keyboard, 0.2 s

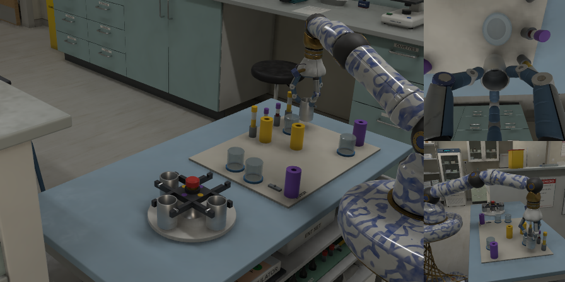R 340 658 1685, 0 100 0, -26 0 97, 40, tips 0 -27 145, 25 14 146, -24 14 146. Base. Camera 764, 1 44 90, 100 -3 0

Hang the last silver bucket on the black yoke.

> a8 r30 s11 x15
